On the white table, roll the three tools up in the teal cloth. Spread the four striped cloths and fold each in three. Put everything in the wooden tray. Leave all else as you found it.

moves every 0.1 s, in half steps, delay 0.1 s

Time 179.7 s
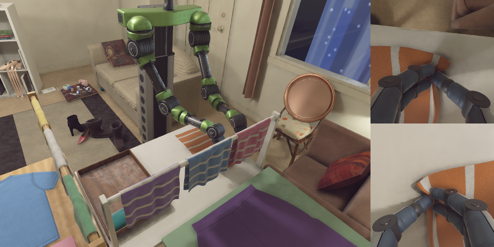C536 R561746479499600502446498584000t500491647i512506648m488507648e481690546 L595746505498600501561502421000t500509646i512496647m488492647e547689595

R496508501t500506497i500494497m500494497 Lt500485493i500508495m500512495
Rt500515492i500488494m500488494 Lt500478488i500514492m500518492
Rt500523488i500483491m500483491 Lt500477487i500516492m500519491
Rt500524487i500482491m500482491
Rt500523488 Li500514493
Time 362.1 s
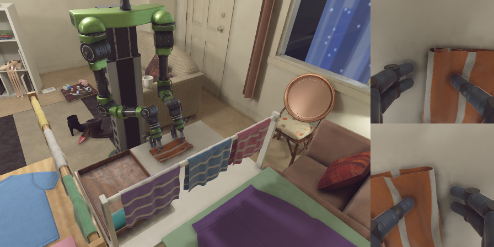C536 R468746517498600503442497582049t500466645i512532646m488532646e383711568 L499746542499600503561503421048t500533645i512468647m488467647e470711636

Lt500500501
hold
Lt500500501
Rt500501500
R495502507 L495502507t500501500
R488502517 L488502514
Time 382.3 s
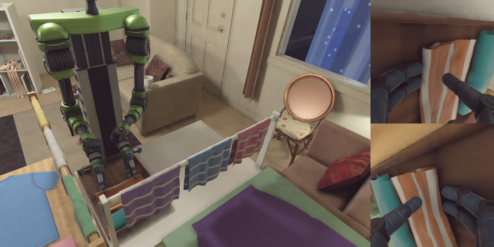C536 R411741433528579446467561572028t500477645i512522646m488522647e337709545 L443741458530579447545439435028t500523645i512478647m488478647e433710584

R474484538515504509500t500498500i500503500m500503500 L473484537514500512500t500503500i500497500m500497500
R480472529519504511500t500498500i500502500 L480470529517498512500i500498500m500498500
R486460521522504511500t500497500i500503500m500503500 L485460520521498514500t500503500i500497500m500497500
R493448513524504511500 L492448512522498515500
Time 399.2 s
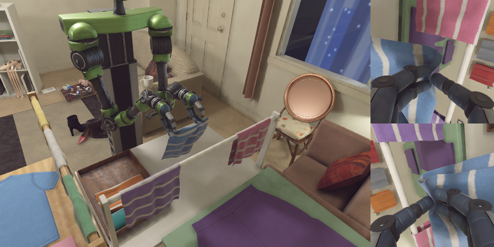C536 R499666453551553433476584548000t500493643i512509645m488509645e405707528 L530666477551553433537415462000t500507643i512491645m488492645e475708585

R514542486501500502500 L514544486
L507522492
R500510500
R498504501
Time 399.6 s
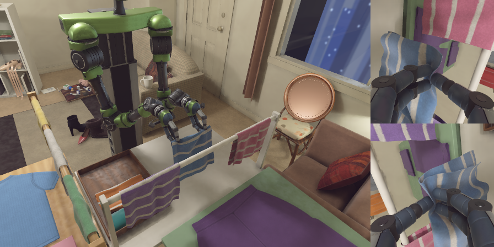C536 R501673450551554433475583549000t500493643i512509645m488509645e405707528 L533673474551554433538416461000t500507643i512491645m488492645e475708586

hold
hold
hold
hold
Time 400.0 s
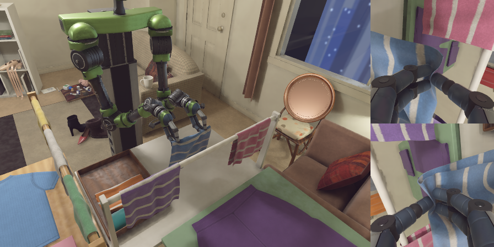C536 R501673450551554433475583549000t500493643i512509645m488509645e405707528 L533673474551554433538416461000t500507643i512491645m488492645e475708586

R500498503
hold
hold
hold
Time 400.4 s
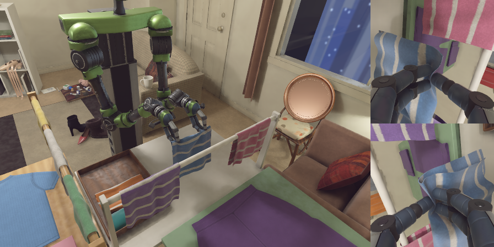C536 R501672450551554433475583549000t500493643i512509645m488509645e405707528 L533672474551554433538416461000t500507643i512491645m488492645e475708586

hold
hold
hold
hold
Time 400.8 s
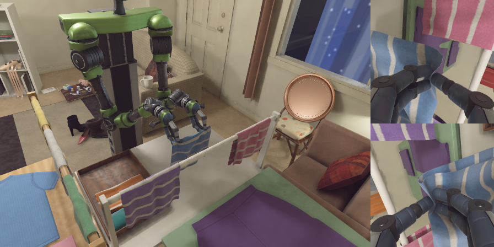C536 R501672450551554433475583549000t500493643i512509645m488509645e405707528 L533672474551554433538416461000t500507643i512491645m488492645e475708586

hold
hold
hold
hold
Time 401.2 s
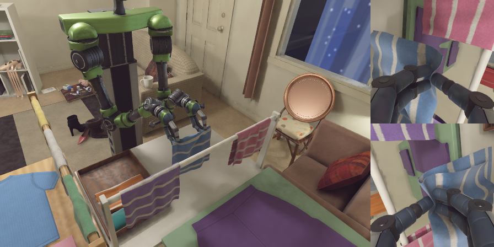C536 R501672450551554433475583549000t500493643i512509645m488509645e405707528 L533672474551554433538416461000t500507643i512491645m488492645e475708586

hold
hold
hold
hold
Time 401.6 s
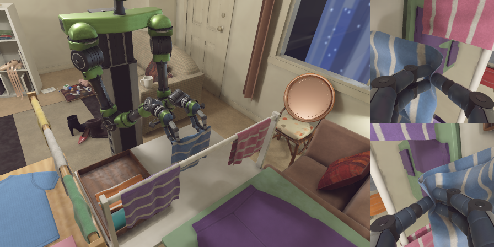C536 R501672450551554433475583549000t500493643i512509645m488509645e405707528 L533672474551554433538416461000t500507643i512491645m488492645e475708586

hold
hold
hold
hold
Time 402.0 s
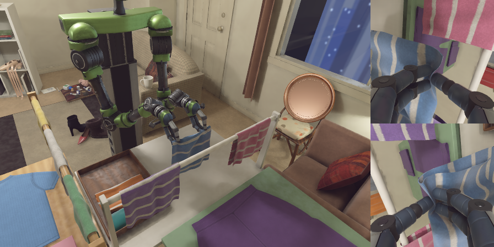C536 R501672450551554433475583549000t500493643i512509645m488509645e405707528 L533672474551554433538416461000t500507643i512491645m488492645e475708586

hold
hold
hold
hold
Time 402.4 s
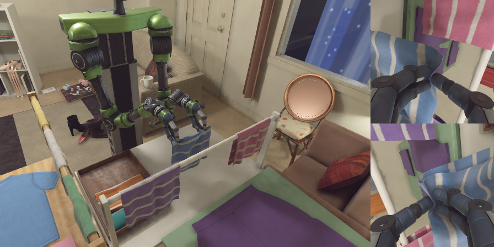C536 R501672450551554433475583549000t500493643i512509645m488509645e405707528 L533672474551554433538416461000t500507643i512491645m488492645e475708586

hold
hold
hold
hold
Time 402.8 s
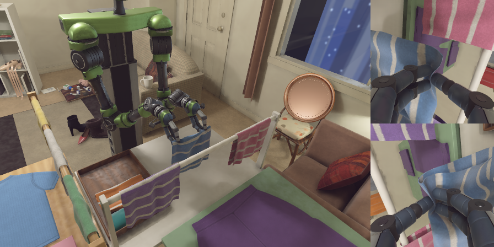C536 R501672450551554433475583549000t500493643i512509645m488509645e405707528 L533672474551554433538416461000t500507643i512491645m488492645e475708586

hold
hold
R507510492 L507510492
R515520483 L516520482
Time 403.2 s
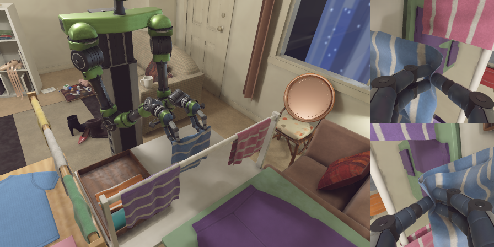C536 R501672450551554433475583549000t500493643i512509645m488509645e405707528 L533673474551554433538416461000t500507643i512491645m488492645e475708586

R528534468501500502500 L528534468503500500500
R536544459 L537544460
R540550453501498502500 L539550456
R538554455 L539554456503502500500
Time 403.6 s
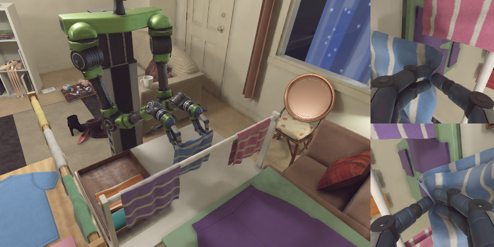C536 R506678445550555433474583550000t500493643i512509645m488509645e408706526 L537678469551555434539417460000t500507643i512491645m488492645e477707583

R535552460500498503500 L533552458
R530550461 L530550461503502500500
R528548465500498503500 L527548463
R527548466 L525548464503502498500
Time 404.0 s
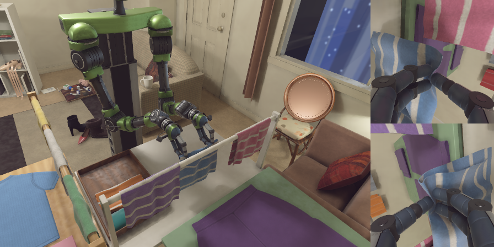C536 R512686438550556434473583549000t500493643i512509645m488509645e410705523 L543686462550556434538417459000t500507643i512491645m488492645e479706579

R520546474500498503500 L520548474504502499500
R512546483502498503500 L514546482
R500544497 L500544497503500500500
R493542511 L490542510
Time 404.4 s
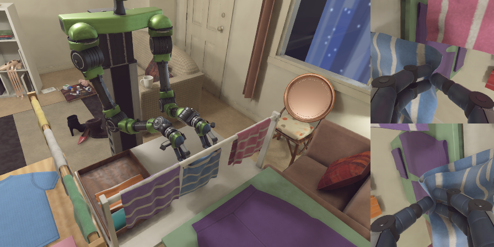C536 R515692434550557435471582549000t500493643i512509645m488509645e411704522 L546692458549557435538418457000t500507643i512491645m488492645e480705578

R483544524501500502500 L482542522501500502500
R476544531 L478542530501500502500
R472546535502500503500 L473546537504500502500
R471548538502500503500 L470548539
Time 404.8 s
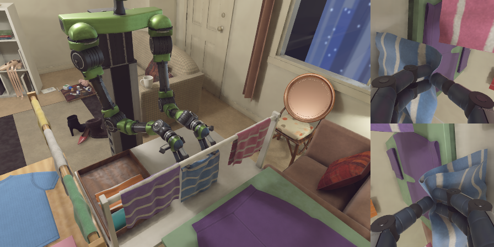C536 R513700437549558435470581550000t500493643i512509645m488509645e407706525 L544700461549558435538419456000t500507643i512491645m488492645e478707583

R470552542502500503500 L467552542504500502500
R466556547502500503500 L465556546504502502500
R461556551502500503500 L460556550
R458556554502500503500 L458558554504502502500
